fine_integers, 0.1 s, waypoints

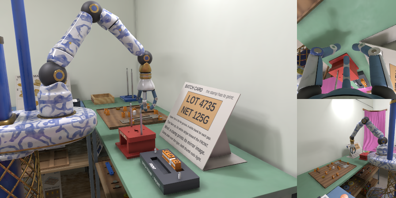R 491 73 139, 0 -1 -100, 53 -85 0, 35, tips 0 -26 147, 22 13 146, -22 13 146. Base. Camera 98 -1133 422, 31 93 -18, 95 -32 -3
49091,7319,13937,30156,8665,-77,3497,0,-2577,14686,2168,1279,14642,-2212,1273,14633,0,0,0

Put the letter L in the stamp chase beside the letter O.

47699,17128,10401,28362,13491,-42,3501,0,-2584,14684,2179,1295,14643,-2213,1267,14720,-13,21,4
